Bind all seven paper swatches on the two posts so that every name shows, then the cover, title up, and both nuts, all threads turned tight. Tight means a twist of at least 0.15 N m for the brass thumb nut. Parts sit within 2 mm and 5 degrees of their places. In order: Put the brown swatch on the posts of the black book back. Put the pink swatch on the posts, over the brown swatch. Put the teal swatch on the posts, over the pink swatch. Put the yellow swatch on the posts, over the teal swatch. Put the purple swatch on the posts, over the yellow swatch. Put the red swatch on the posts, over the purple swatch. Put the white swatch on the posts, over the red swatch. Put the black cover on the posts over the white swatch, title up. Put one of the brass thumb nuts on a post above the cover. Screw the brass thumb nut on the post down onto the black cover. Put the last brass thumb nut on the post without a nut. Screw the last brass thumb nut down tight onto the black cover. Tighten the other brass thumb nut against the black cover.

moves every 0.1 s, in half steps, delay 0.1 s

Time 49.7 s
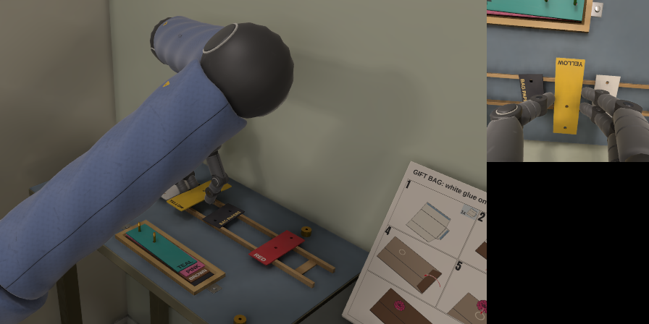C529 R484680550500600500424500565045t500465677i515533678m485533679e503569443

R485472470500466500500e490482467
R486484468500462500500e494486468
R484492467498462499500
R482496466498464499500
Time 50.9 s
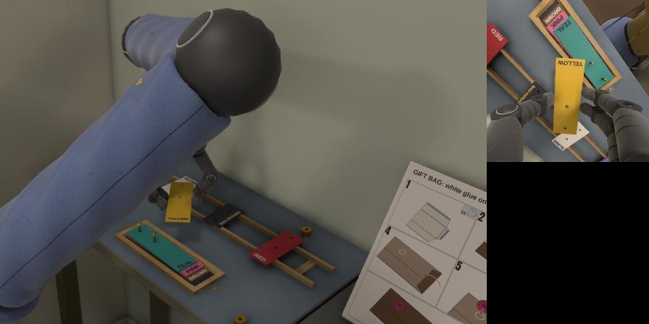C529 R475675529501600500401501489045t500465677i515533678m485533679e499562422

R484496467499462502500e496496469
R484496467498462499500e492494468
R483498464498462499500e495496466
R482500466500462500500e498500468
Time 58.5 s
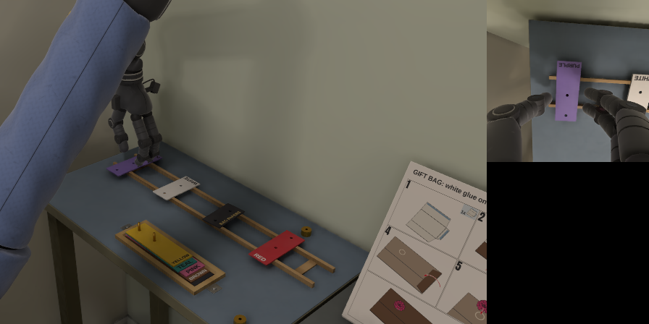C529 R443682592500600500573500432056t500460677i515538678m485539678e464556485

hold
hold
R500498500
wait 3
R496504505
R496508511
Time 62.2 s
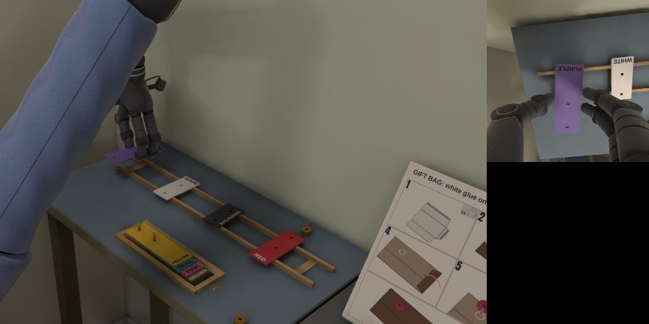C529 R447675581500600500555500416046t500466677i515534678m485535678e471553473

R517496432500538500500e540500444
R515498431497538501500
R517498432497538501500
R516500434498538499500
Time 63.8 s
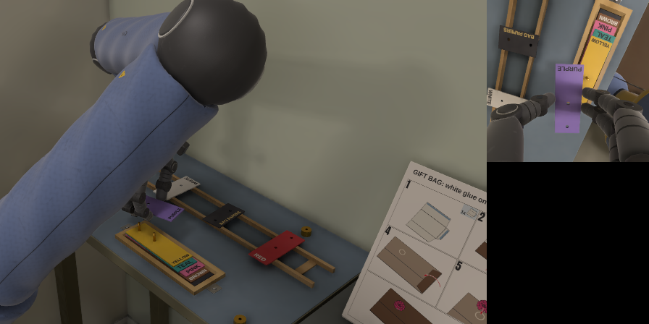C529 R463675522500600501447501415046t500466677i515534678m485535678e496559417

R514520448497530501500
R509524461498522499500
R503516480
hold
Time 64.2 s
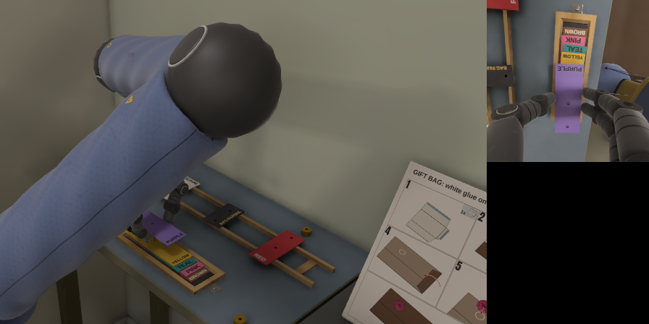C529 R466680512500600500431500427046t500466677i515534678m485535678e499563410

R497498501500500500500
hold
R497498501500502500500
R499502502
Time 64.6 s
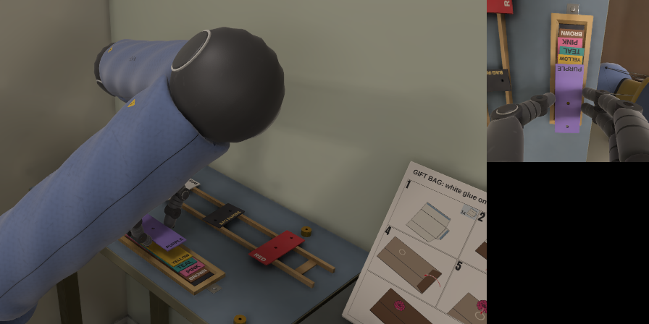C529 R466680512500600500431500428046t500466677i515534678m485535678e499563410

R499508504500504500500
R499508502
R499504502
R497502501
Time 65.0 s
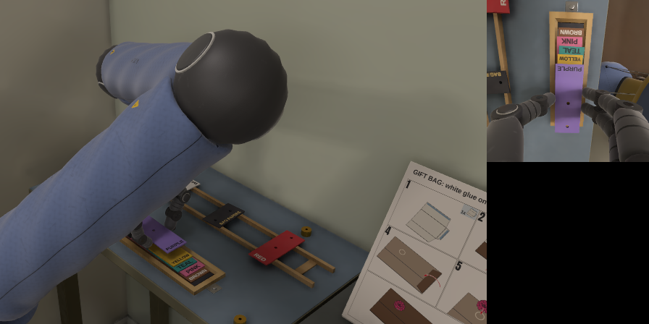C529 R466682512500600500429500429046t500466677i515534678m485535678e500564411

R497504501
R497510501
R497514501
R496514499
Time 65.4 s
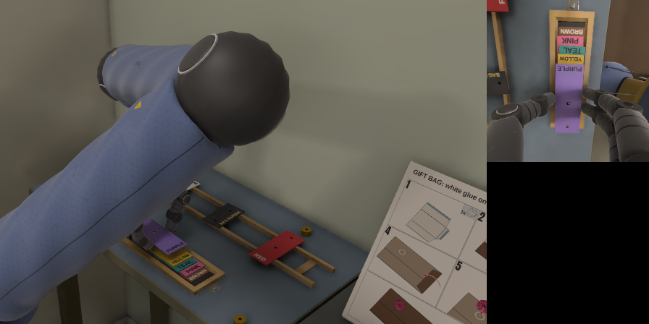C529 R467684512500600500429500429046t500466677i515534678m485535678e501565412

R496512499
R497506501
hold
R497498501
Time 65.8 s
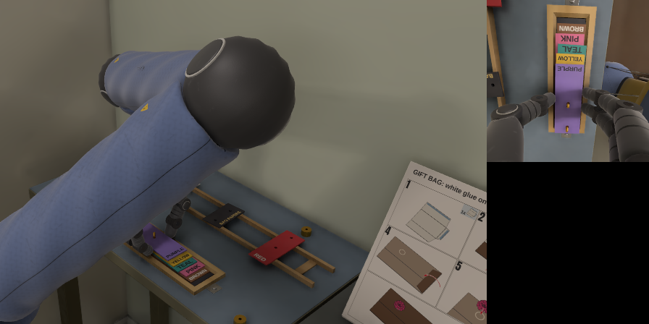C529 R466686512500600500429500429046t500466677i515534678m485535678e502566413

hold
Rt500501500
Rm500499500
Rt500499500i500501500m500501500
Rt500498500i500503500m500503500
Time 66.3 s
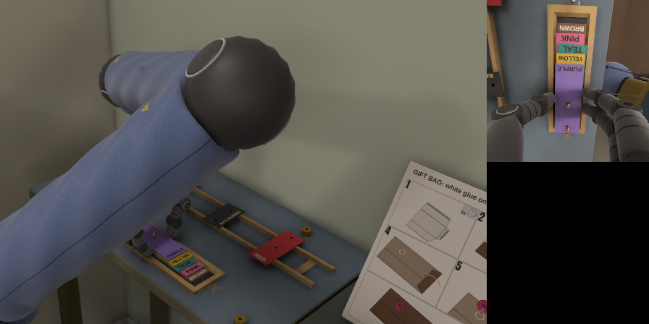C529 R466686512500600500429500429047t500466677i515534678m485535678e502566412

Rt500496500i500504500m500504500
Rt500496500i500504500m500504500
Rt500496500i500502500m500501500
Rt500498500
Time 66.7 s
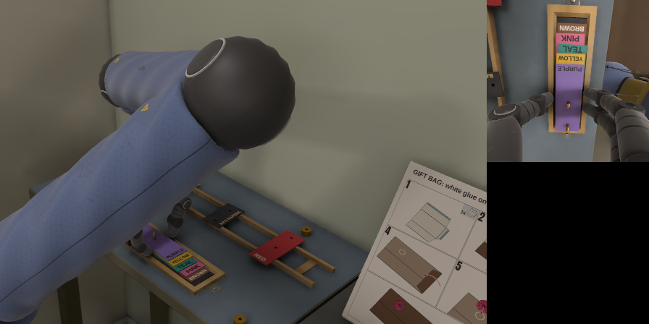C529 R466686512500600500429500429055t500461677i515538678m485539678e502566412

hold
hold
R497484501e491490495
R497472501
R496462501
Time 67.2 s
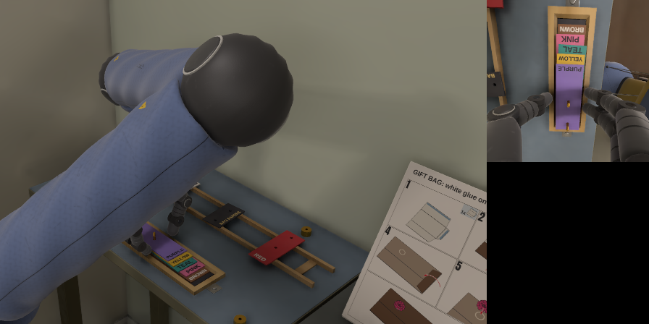C529 R467683512500600500429500429055t500461677i515538678m485538678e500564411

R498464499500502500500
R513466500498510499500
R525472502498520499500
R535480502500530500500
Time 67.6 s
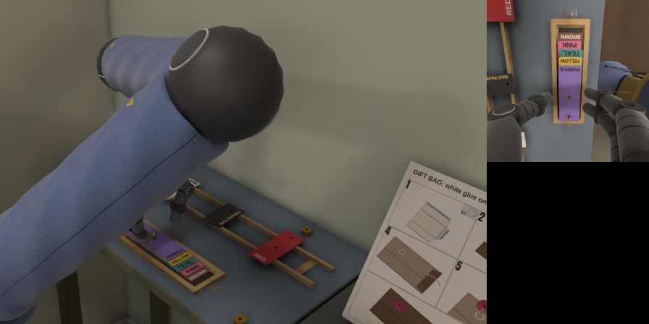C529 R469677512500600500424500434055t500461677i515538678m485538678e499562409

R544486502501534498500e504508482
R549490500501536498500e505508487
R548494502500538500500e508510490
R548496502500538500500
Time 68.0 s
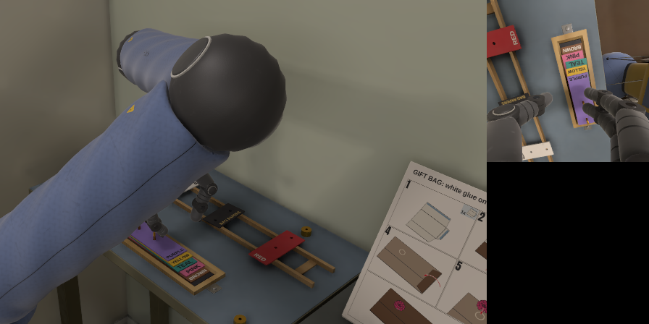C529 R480675512499600500410500456055t500461677i515538678m485538678e500564406

R548498502499538497500
R548498502499536497500
R547498504501536498500
R548498502501538498500
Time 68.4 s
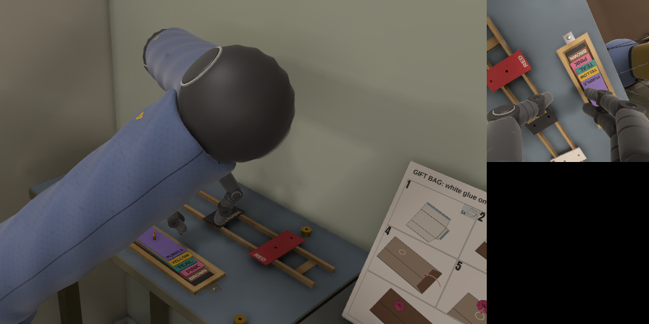C529 R491675513499600500402499483055t500461677i515538678m485538678e502567405

R548498502501538498500e508510494
R546498501501536498500e505506498
R546496501501536498500e496496499
R548498502500538500500e487486502
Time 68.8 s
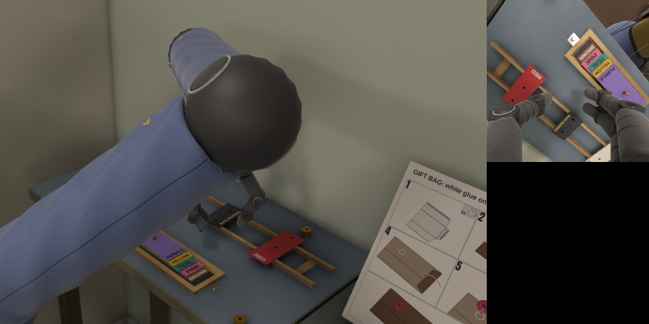C529 R501675513500600500401500510055t500461677i515538678m485538678e503567404

R548498502500538500500e493492502
R548496502501536498500
R548498502499536497500
R548498502499538497500
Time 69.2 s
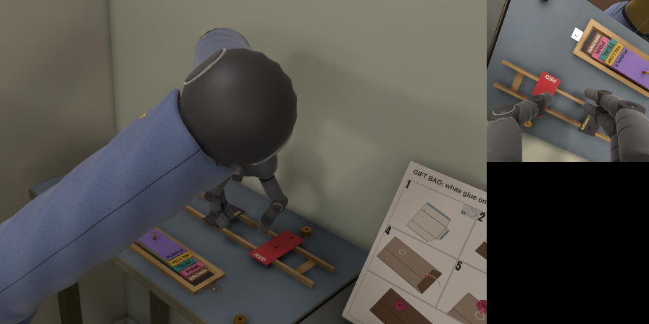C529 R512675513499600500407499537055t500461677i515538678m485538678e503567405

R548500502501538498500
R546508501501536498500
R546516501501536498500
R537526502501530498500e518522508
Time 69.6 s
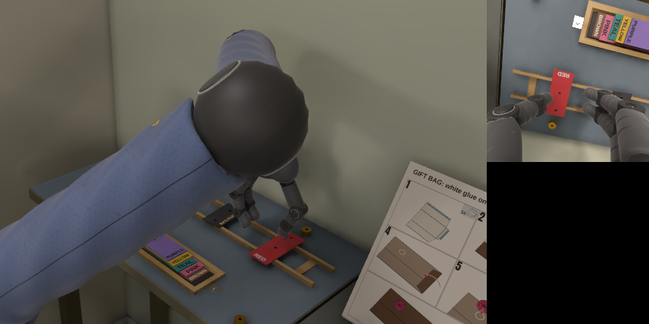C529 R523677513500600500421500561055t500461677i515538678m485538678e506571406

R527532501501522498500e517522506
R513522500
R502506501
R496498501500500500500
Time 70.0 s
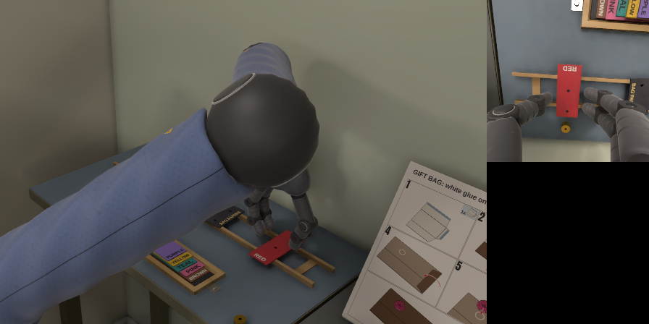C529 R527682513500600500427500569055t500461677i515538678m485538678e508574406

hold
hold
R496502494
R493506489
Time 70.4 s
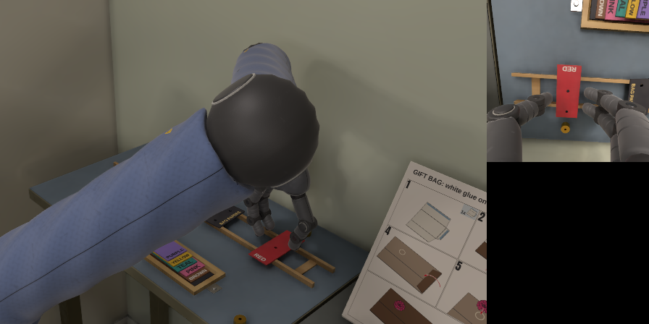C529 R527682513500600500427500569055t500461677i515538678m485538678e509574406

R494512492
R496518499
R497518501
R497514501
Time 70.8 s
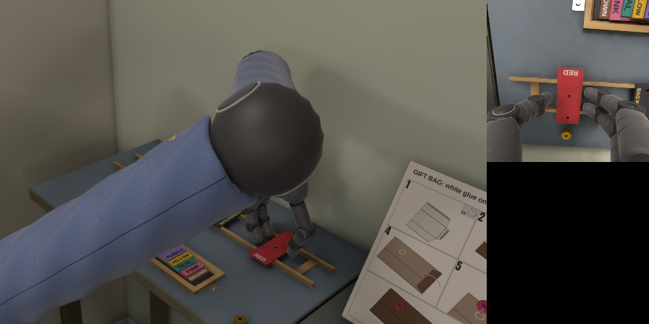C529 R526686512500600500427500569055t500461677i515538678m485538678e510576405

R497508501
R497504501
hold
hold
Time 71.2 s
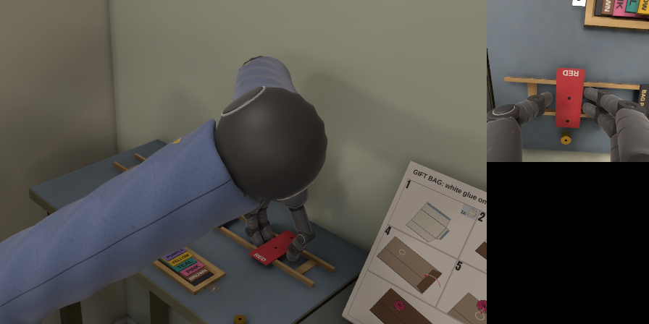C529 R526688512500600500427500569055t500461677i515538678m485538678e511577405

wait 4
R496496501
hold
hold
hold
Rt500505500i500494500m500495500
hold
Rt500505500i500494500m500495500
Rt500505500i500494500m500495500
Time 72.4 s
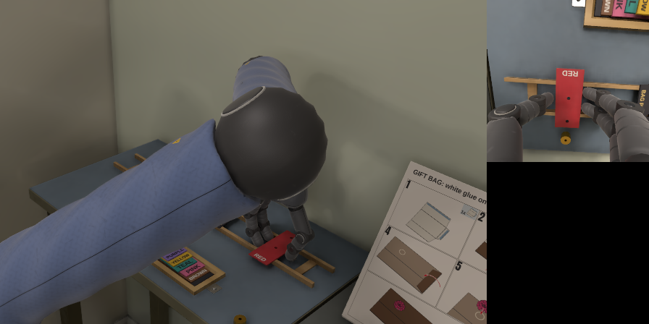C529 R526688512500600500427500569047t500465677i515534678m485535678e511577405

Rt500501500i500499500m500499500
hold
Rt500501499i500500499
Ri500499499
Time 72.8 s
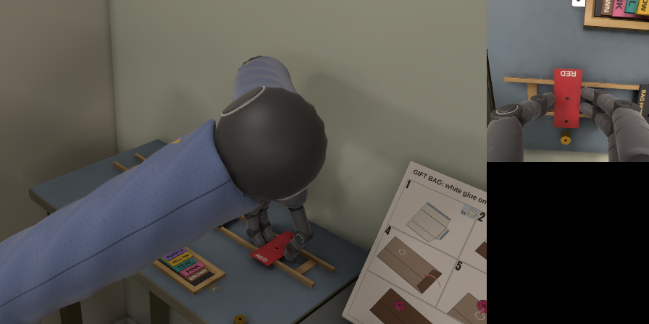C529 R526688512500600500427500569046t500465677i515533679m485534678e511577405

hold
hold
R498494499
R498486499
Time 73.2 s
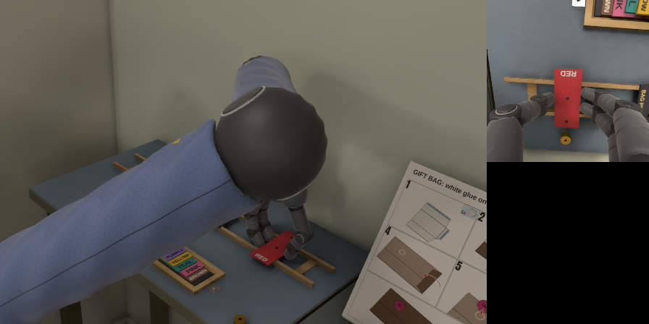C529 R526688512500600500427500569045t500465676i515533678m485534678e511577405

R497474501
R495466502501498498500e487482500
R484458503501490498500
R470454500498480499500
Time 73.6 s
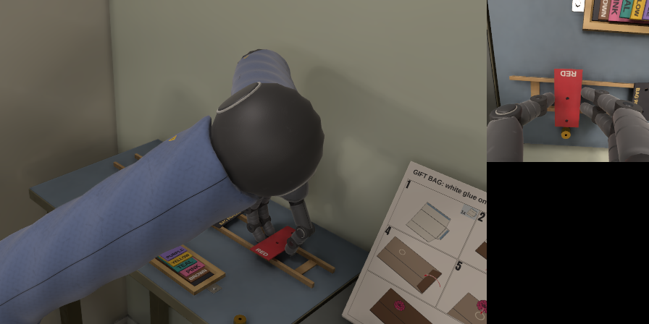C529 R526682512500600500426500568045t500465676i515533678m485534678e508573405

R458458500498470499500
R449470501500464500500
R446482503499464502500
R446490503499464502500e485486499
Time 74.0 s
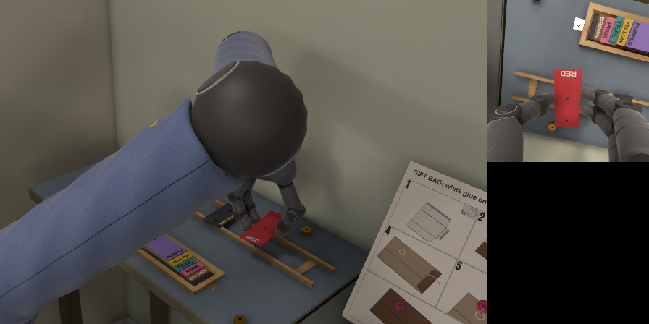C529 R517675512501600500413500549045t500465676i515533678m485534678e504568404

R446496503499462502500
R444498502500462500500
R446498503500462500500
R446498503500462500500
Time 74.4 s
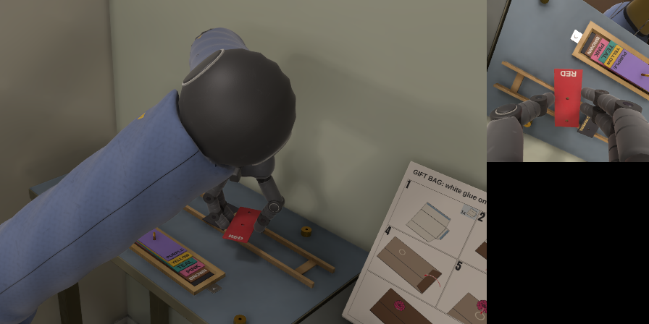C529 R506675512501600500403501524045t500465676i515533678m485534678e501565404

R446498503499462502500e491490501
R447498501499464502500
R446496503499464502500
R446498503500462500500
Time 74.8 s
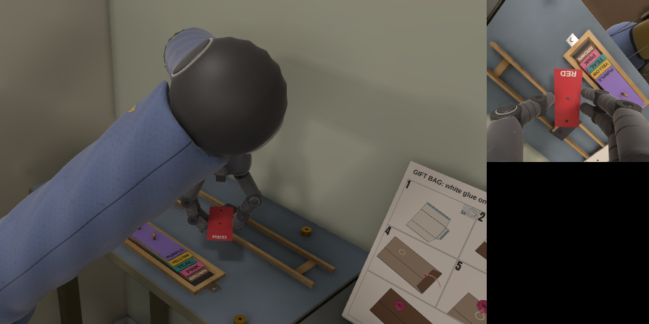C529 R495675513500600500400500496045t500465676i515533678m485534678e499563405

R447498501500462500500
R447498501500464500500e489490502
R446498503499462502500e488488504
R446498503499462502500
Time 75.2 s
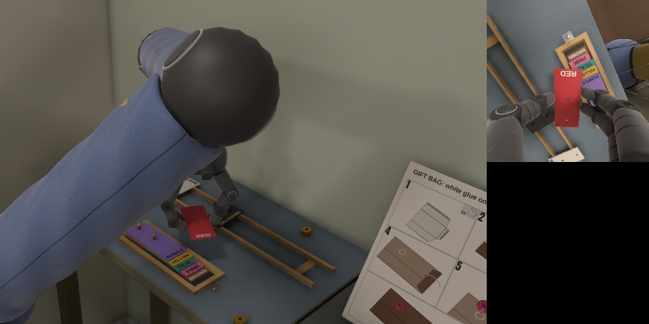C529 R484675513501600500405501468045t500465676i515533678m485534678e496560406

R446498503499462502500
R446500503500464500500
R446504503500464500500
R449510501499464502500e496494511
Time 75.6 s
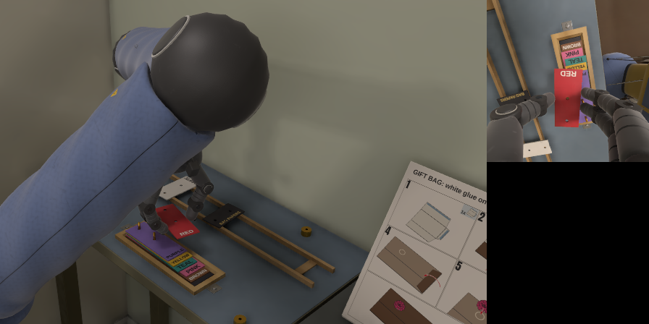C529 R473675513501600500417501444045t500465676i515533678m485534678e494558409

R457516502499470502500
R468520502500478500500
R481514500500488500500
R494504500
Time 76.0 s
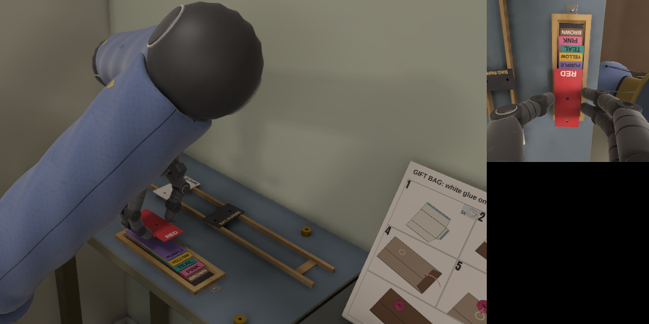C529 R465679513501600500431500428045t500465676i515533678m485534678e494557412

hold
hold
R497500501500504500500
R497504501500506500500
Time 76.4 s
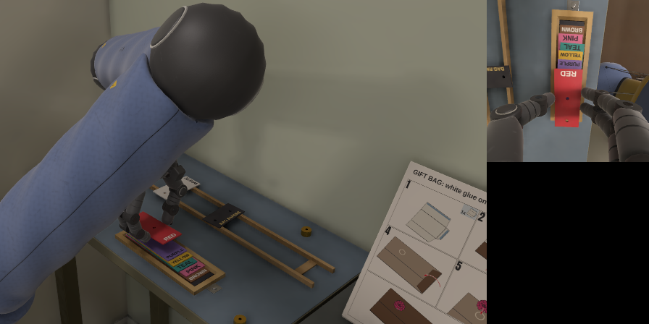C529 R465679513500600500431500428045t500465676i515533678m485534678e494557412

R498504499
R498504499
R496504501
R496506501
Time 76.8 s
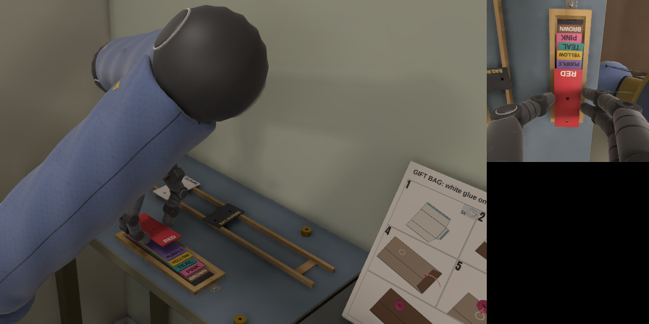C529 R465681513500600500429500430045t500465676i515533678m485534678e495558412

R497506501
R498506499
R497508501
R497510501
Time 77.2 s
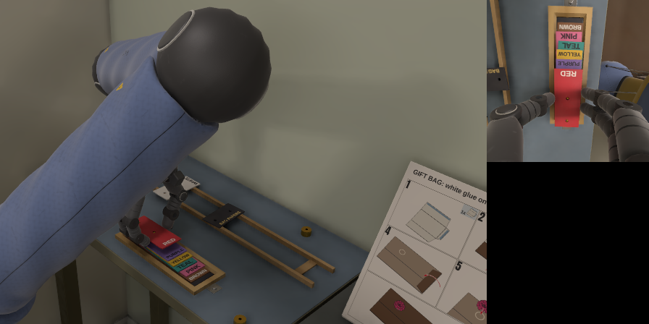C529 R465682513500600500429500430045t500465676i515533678m485534678e496559413

R497510501
R498508499
hold
hold
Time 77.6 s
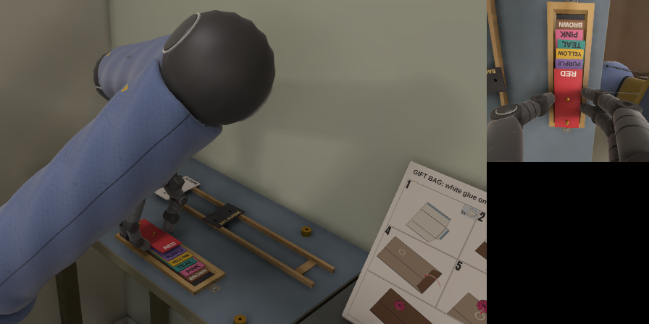C529 R465685513500600500429500430045t500465676i515533678m485534678e497560414

hold
Rt500501500
R497500501t500499500i500499500
Rt500498500i500502500m500502500
Rt500497500i500503500m500503500
Rt500496500i500505500m500505500
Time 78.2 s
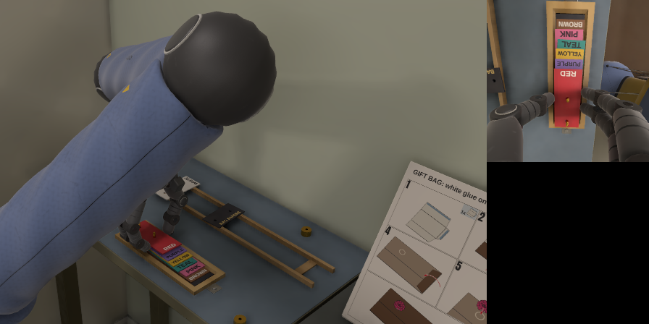C529 R465685513500600500429500430048t500464677i515533678m485534678e497560414

Rt500497500
Ri500503500m500502500
hold
hold
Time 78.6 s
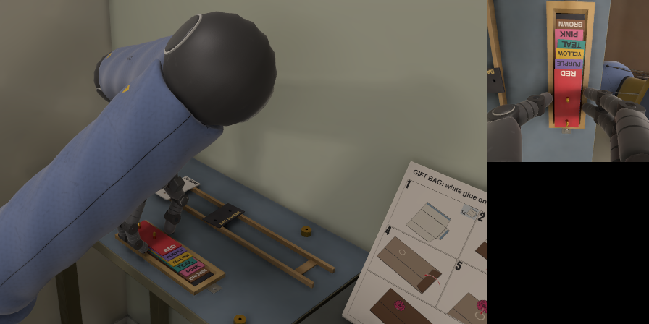C529 R465685513500600500429500430055t500461677i515538678m485538678e497560414

hold
R496486501
R496474501e491492484
R497468501e487490483
R499468502500498500500e488490485
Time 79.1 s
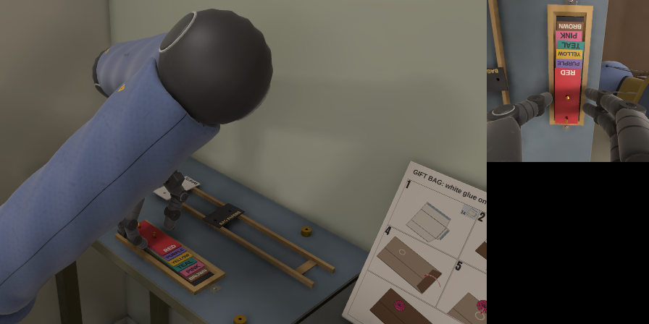C529 R465681513500600500429500430055t500461677i515538678m485538678e495558412

R500470513500490500500e489490496
R500474523500480500500e490490509
R500480536500470500500e490490524
R501484540500464500500
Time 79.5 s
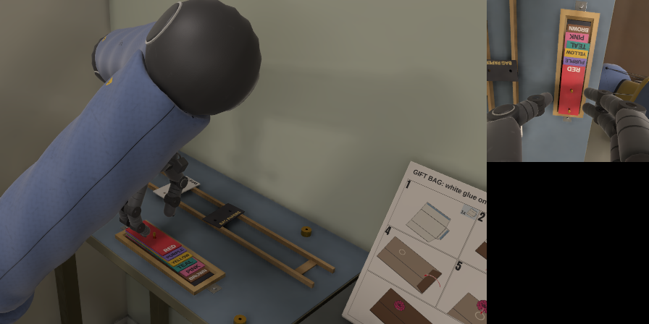C529 R465676518500600500439500421055t500461677i515538678m485538678e492556414

R502490543498462499500
R504494544500462500500
R502498545500462500500
R502498545500462500500e491494537
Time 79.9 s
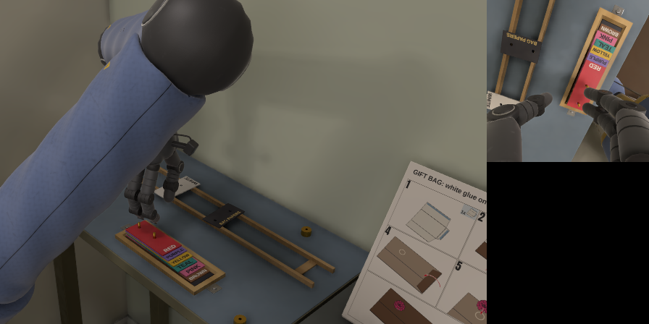C529 R466675527500600500464500407055t500461677i515538678m485538678e490554423

R502498545501462498500e487492538
R502498545501462498500e490494537
R502498543500462500500e492498535
R504498544500460500500e492498535
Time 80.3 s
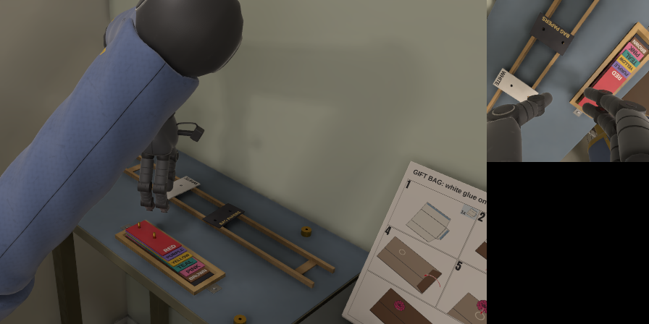C529 R467675536500600499492499400055t500461677i515538678m485538678e487552432

R504498544500460500500e490496537
R502498545500462500500e490496537
R502498545501462498500e488496536
R502498545503462499500e488498536
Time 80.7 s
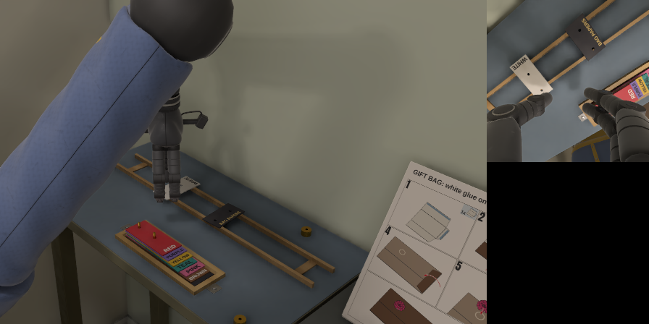C529 R469675546500600499521499402055t500461677i515538678m485538678e484551440

R502498543502462501500e488498536
R502498543500462500500
R502500543500462500500
R502502545500462500500
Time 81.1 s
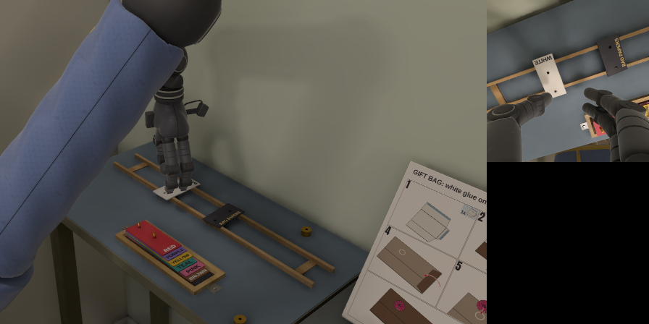C529 R469675555500600499548500412055t500461677i515538678m485538678e480550449

R504508544500462500500
R502516543501462498500
R501526534503470499500
R500532525502478501500
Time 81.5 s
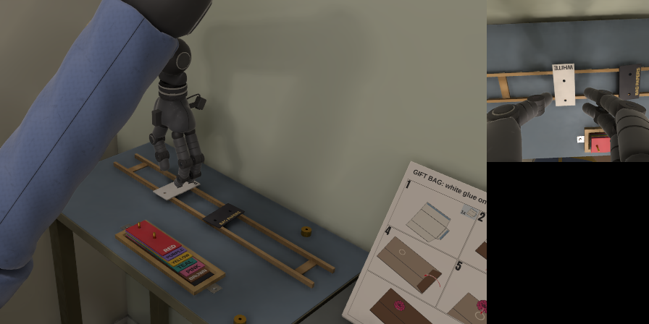C529 R470679564500600500569500428055t500461677i515538678m485538678e478551457

R500522513500488500500
hold
hold
hold
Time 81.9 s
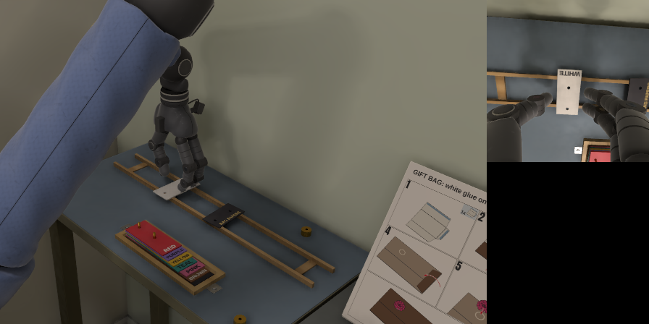C529 R471682565500600499573500431055t500461677i515538678m485538678e478553460

R500504506
R502510511
R501514511
R499516504e504508508
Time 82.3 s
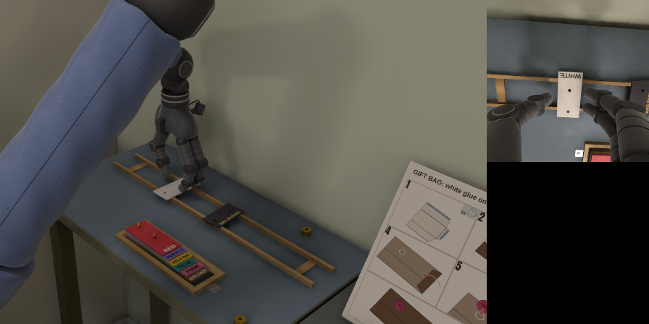C529 R471684567500600499573500431055t500461677i515538678m485538678e479554462

R498518499e504506506
R496514499
R497510501
R497506501
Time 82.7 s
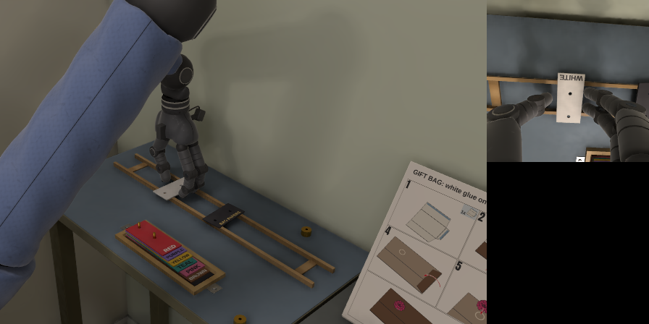C529 R471687567500600499573500431055t500461677i515538678m485538678e479555463

hold
hold
hold
Rt500505500i500495500m500495500
hold
